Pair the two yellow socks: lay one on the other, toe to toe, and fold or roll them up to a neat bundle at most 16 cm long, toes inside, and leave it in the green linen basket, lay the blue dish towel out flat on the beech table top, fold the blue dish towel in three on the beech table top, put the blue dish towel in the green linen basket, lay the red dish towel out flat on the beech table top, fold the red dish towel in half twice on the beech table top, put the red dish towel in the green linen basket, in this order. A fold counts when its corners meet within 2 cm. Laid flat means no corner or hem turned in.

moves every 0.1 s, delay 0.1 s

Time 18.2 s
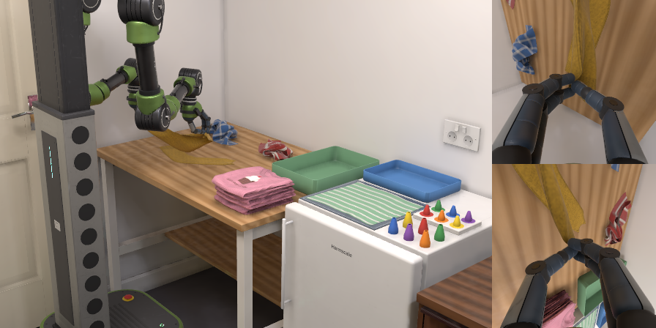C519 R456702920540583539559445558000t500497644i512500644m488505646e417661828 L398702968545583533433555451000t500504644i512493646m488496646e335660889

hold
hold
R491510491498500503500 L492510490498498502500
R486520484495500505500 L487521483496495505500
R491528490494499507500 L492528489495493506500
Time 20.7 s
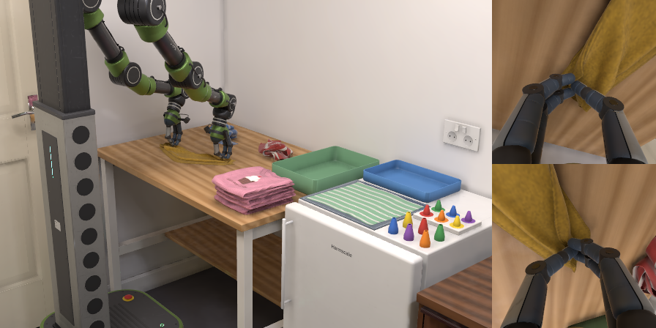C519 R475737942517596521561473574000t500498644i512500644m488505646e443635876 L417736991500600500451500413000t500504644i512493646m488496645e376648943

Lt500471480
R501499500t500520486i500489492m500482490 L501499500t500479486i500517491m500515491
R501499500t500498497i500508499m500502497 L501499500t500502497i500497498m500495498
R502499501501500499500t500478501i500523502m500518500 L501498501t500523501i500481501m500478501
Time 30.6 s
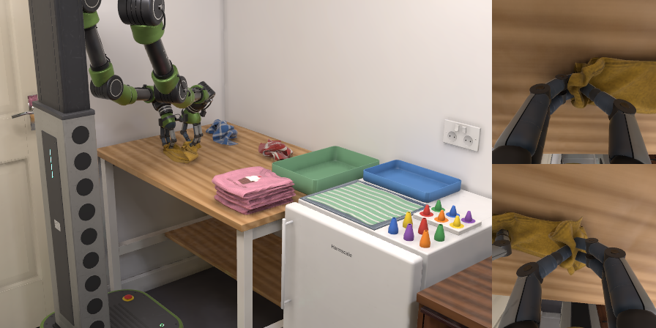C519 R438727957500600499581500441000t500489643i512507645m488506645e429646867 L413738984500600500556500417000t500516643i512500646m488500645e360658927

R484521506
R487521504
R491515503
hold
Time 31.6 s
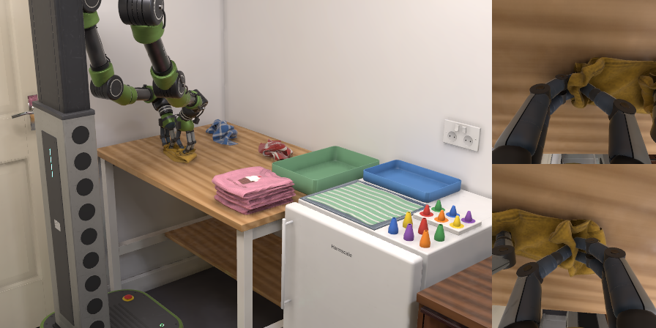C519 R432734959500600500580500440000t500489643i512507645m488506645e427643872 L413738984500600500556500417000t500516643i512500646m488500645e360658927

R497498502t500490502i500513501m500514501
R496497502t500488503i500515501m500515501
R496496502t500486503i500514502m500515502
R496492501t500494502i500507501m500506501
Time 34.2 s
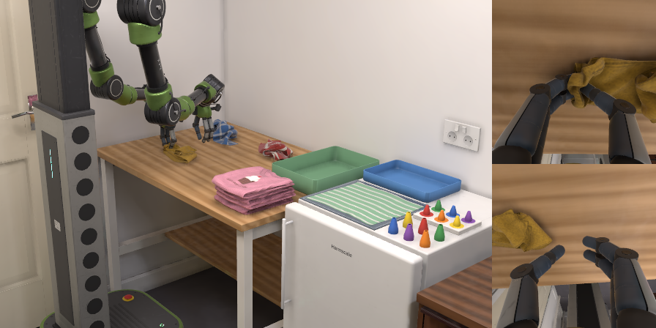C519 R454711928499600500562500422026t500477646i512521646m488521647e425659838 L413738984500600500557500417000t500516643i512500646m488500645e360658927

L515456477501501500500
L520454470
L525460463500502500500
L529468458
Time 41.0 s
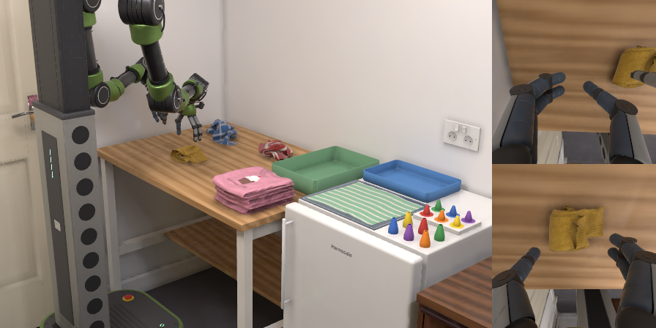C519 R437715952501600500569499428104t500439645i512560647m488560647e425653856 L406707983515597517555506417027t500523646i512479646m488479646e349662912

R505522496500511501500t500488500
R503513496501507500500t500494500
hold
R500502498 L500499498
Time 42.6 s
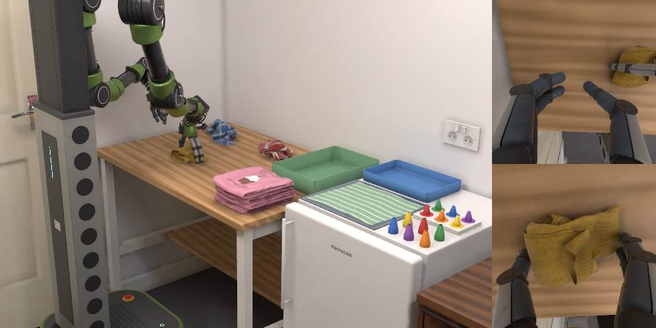C519 R438738951500600500561500421126t500426646i512573647m488573647e426651860 L406707983515597517555506417027t500523646i512479646m488479646e349662912

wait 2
Rt500507500i500494500m500494500
R500500499500501500500t500512500i500489500m500488500
Rt500511500i500489500
Rt500511499i500490499m500490499
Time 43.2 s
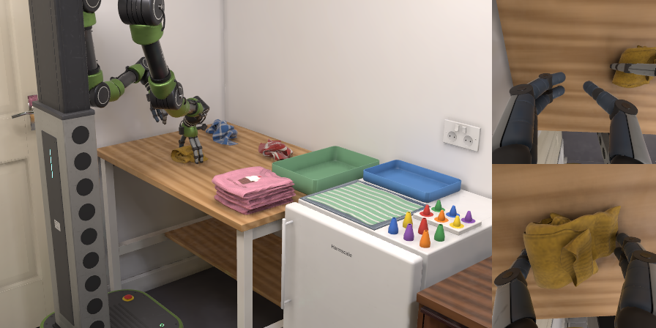C519 R438738951500600500561500420113t500434646i512565647m488565647e426651860 L406707983515597517555506417027t500523646i512479646m488479646e349662912

Rt500511499i500490499m500490499
Rt500511500i500489500m500489500
Rt500512500i500488500m500488500
Rt500513500i500488500m500487500
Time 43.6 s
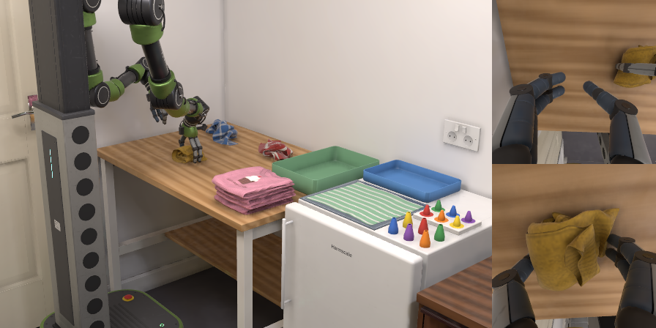C519 R438738952500600500560500420086t500448645i512551647m488551647e426651860 L406707983515597517555506417027t500523646i512479646m488479646e349662912

Rt500512500i500488500m500488500
Rt500512500i500488500m500488500
Rt500504500i500497500m500497500
Rt500515498i500488499m500488499
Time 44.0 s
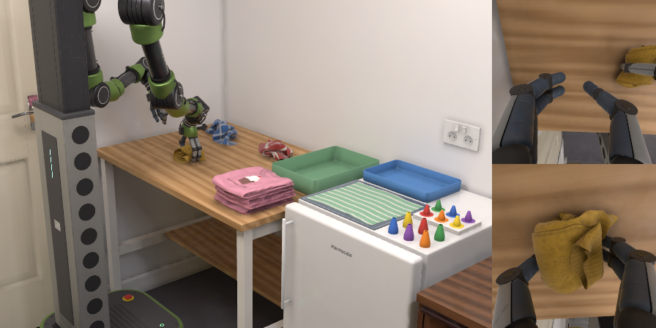C519 R438738952500600500560500420062t500460646i512539647m488539647e426651860 L406707983515597517555506417027t500523646i512479646m488479646e349662912

Rt500501500i500499500m500499500
Rt500514498i500489499m500489499
Rt500497501i500501500m500501500
Rt500497500
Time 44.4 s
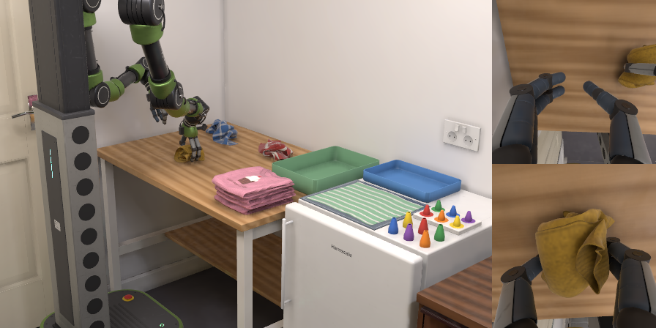C519 R438738952500600500560500420047t500469645i512533646m488533646e426651860 L406707983515597517555506417027t500523646i512479646m488479646e349662912

Rt500492501i500503500
hold
Rt500499500
Rt500501500
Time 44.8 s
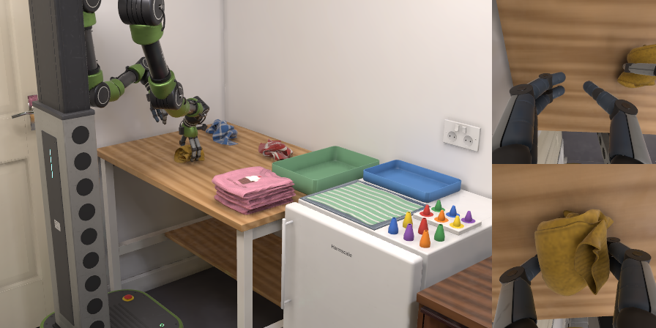C519 R438738952500600500560500420055t500463645i512535646m488535646e426651860 L406707983515597517555506417027t500523646i512479646m488479646e349662912

hold
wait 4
R506482495 L515486493508501494500
R512466491 L531473487516503488500
R518453488 L543463481522504483500
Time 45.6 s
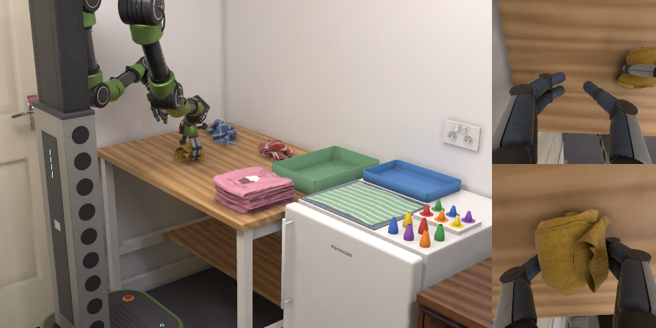C519 R440734951500600500560500420054t500463645i512535646m488535646e426652857 L410704983520595523554509417027t500523646i512479646m488479646e348662909

R521449485 L547460479525505481500
R526450482 L545461480524504481500
R532453480 L540465483522504483500
R542457475499499500500 L528476488515503488500
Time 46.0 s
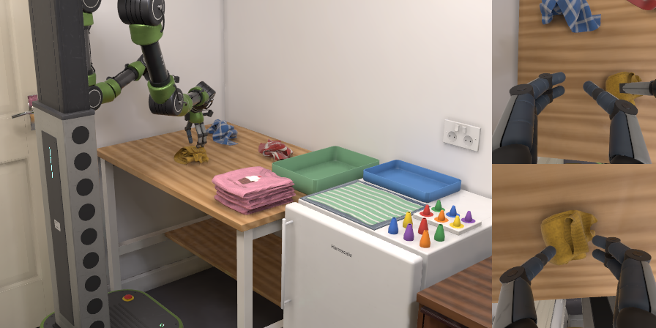C519 R447718946500600501560501420054t500464645i512535646m488535646e427655851 L425692977539580545553520418027t500523646i512479646m488479646e342662900

R551460470 L515486493
R558464465
R561467462
R563469461
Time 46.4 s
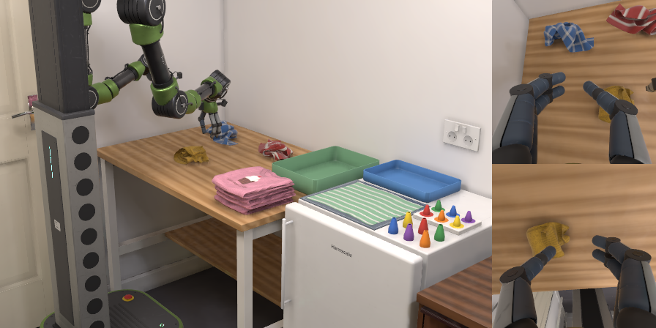C519 R465706936500600500561501421054t500464645i512535646m488535646e432655847 L429688976544575550553523419027t500523646i512479646m488479646e340662898

R563470461
R564472460
R564475459499499500500
R565480457
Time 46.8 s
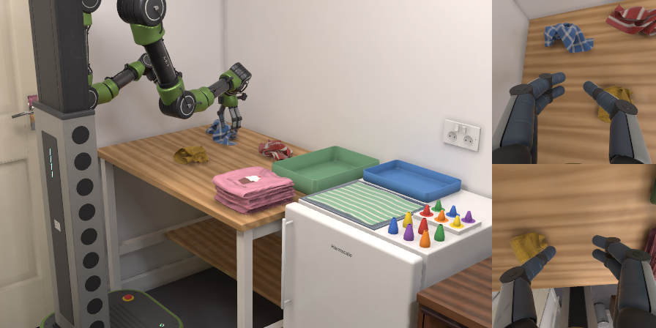C519 R486697923500600500561501421054t500464645i512535646m488535646e439654845 L429688976544574550553523419027t500523646i512479646m488479646e340662898

R564486456
R564492454
R563497452
R563499451500499499500
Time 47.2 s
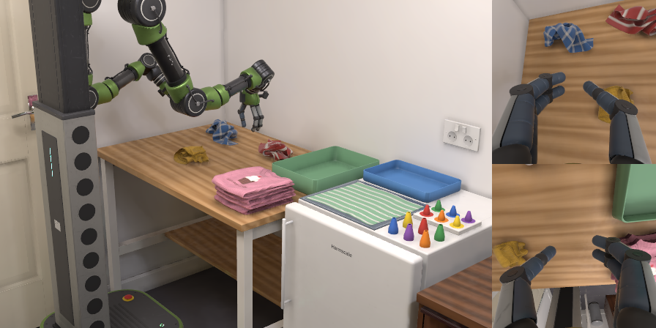C519 R507694909499600500562500421054t500464645i512535646m488535646e449651844 L429688976544575550553523418027t500523646i512479646m488479646e340662898

R563501451
R563502451
R563502451
R562502451
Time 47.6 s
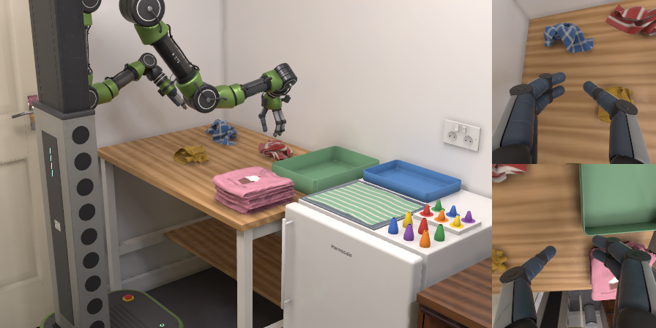C519 R527695894500600500562500422054t500464645i512535646m488535646e461646841 L429688976544575550553523419027t500523646i512479646m488479646e340662898

R559502454
R542501466
R523500480
hold
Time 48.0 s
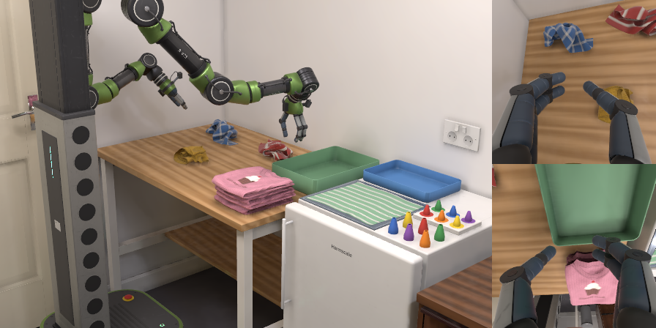C519 R543696881500600500562500422054t500464645i512535646m488535646e472639838 L429688975544575550553523419027t500523646i512479646m488479646e340662898

hold
hold
R499499500500499500500
R499499500
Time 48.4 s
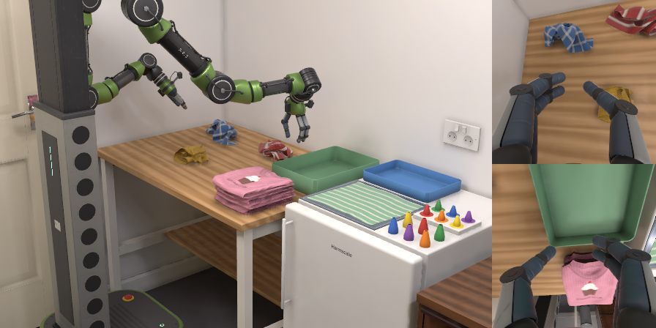C519 R543696881500600500563500422054t500464645i512535646m488535646e473638838 L429688975544575550553523419027t500523646i512479646m488479646e340662898

hold
hold
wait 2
R498498501 L498500501
hold
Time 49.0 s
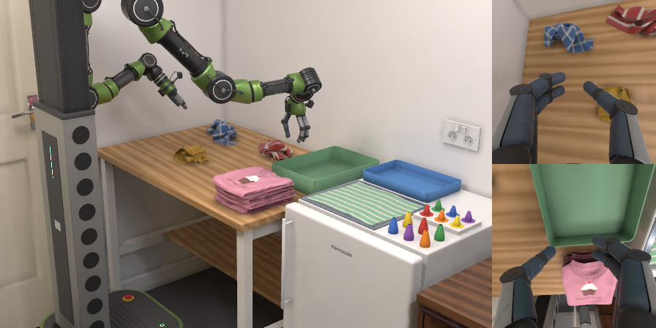C519 R543696881500600500563500422054t500464645i512535646m488535646e473638838 L429688976544575550553523419027t500523646i512479646m488479646e340662898

hold
hold
hold
B503500500
B513500500
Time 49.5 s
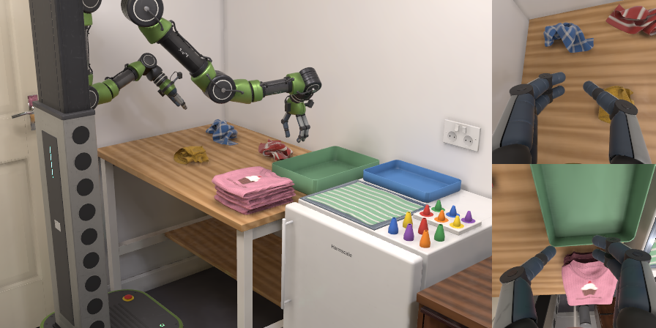C519 R543695881500600500563500422054t500464645i512535646m488535646e473638838 L429688976544575550553523419027t500523646i512479646m488479646e341662898

B526500500
B536500499
B539500499
B536500500
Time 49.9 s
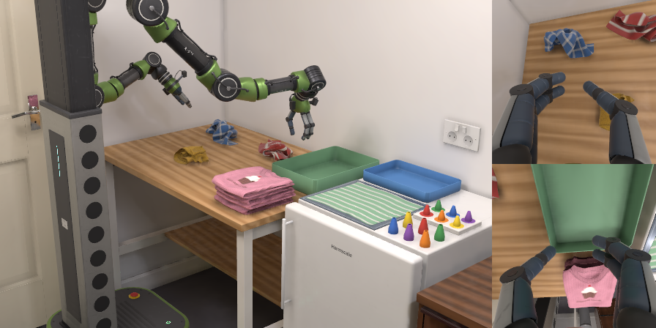C519 R552695888500600500563500422054t500464645i512535646m488535646e484638847 L438688983544574550553523418027t500523646i512479646m488479646e352662907

B526500500
B513500500
hold
hold
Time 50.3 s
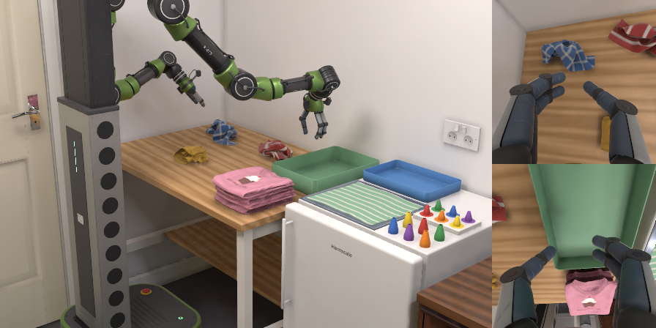C519 R561696895499600500563500422054t500464645i512535646m488535646e489639851 L447689990544575550553523418027t500523646i512479646m488479646e357662910

hold
hold
hold
hold
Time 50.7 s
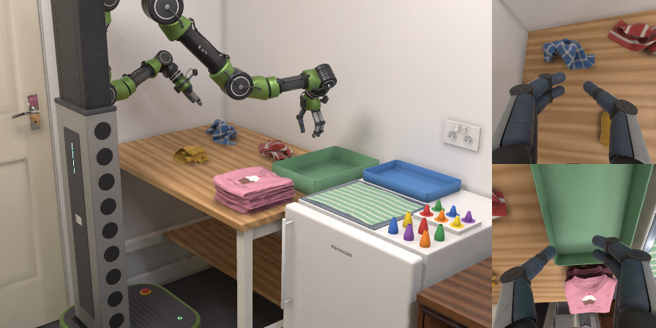C519 R559695894500600500563500422054t500464645i512535646m488535646e490638851 L445688988544574550553523418027t500523646i512479646m488479646e357662911

hold
hold
hold
hold
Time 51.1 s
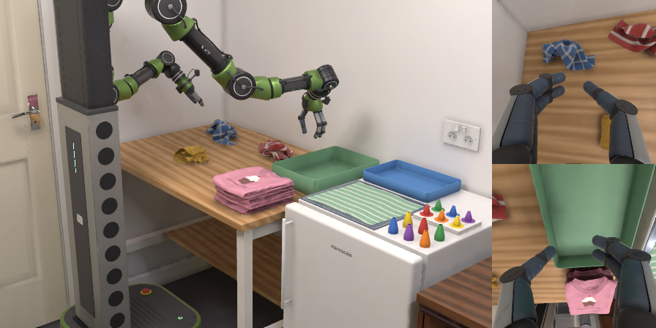C519 R560695894500600500563500422054t500464645i512535646m488535646e489638851 L446688989544575550553523418027t500523646i512479646m488479646e357662911

hold
hold
R476501510t500493500i500507500m500507500 L496500504
R452501519t500485500i500516500m500515500 L492500507
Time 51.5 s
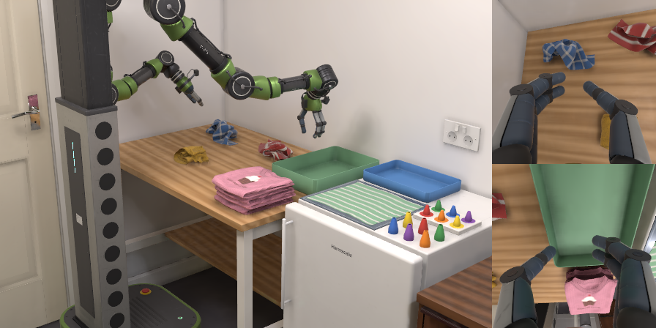C519 R560695894500600500563500422054t500464645i512535646m488535646e489639851 L446688989544575550553523418027t500523646i512479646m488479646e357662911

R431502527t500477500i500523500m500523500 L489500509499500500500
R425502529500501500500t500475500i500525500m500525500 L488501511
R423503530 L489501512499500501500
R424503531 L489502512499500501500
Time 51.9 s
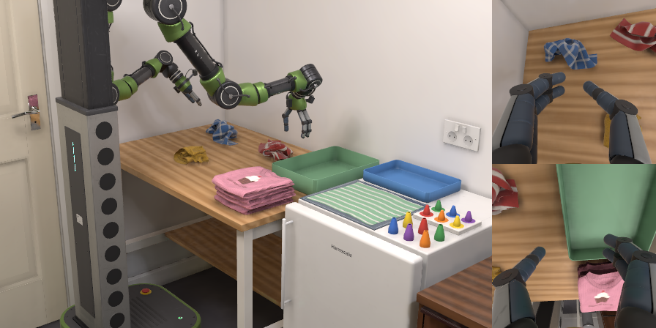C519 R540696903500600500563500422103t500439646i512560647m488560647e471650851 L443689992544575549553522418027t500523646i512479646m488479646e358662912

R425503531 L491501511499500501500
R425504531 L491501510499500501500
R424505531500501500500 L491501510
R424506531 L490501510499500501500
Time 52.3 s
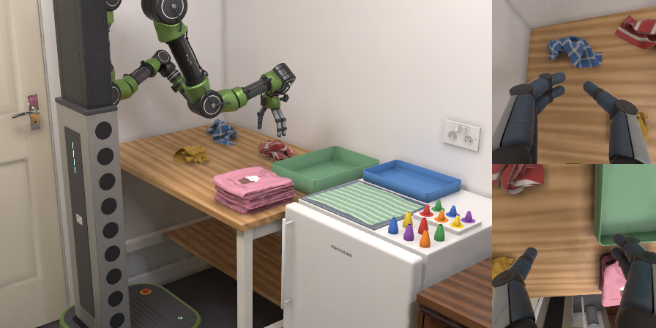C519 R516698913500600500562500422114t500433646i512565647m488565647e455657849 L440689996543576548553522418027t500523646i512479646m488479646e360662913

R425509531 L490501509499500500500
R426512532 L491501509
R427515533 L492501508499501499500
R428517533 L493501508499501499500
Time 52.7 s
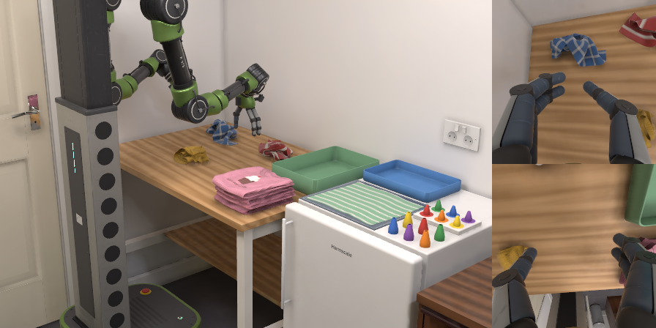C519 R492701924501600499561499421115t500433646i512565647m488565646e444659846 L437690999543577547552521418027t500523646i512479646m488479646e361662914

R429518533 L493501507498501498500
R429519533 L493501507
R429519533 L493501507
R428519533 L494501506499501499500
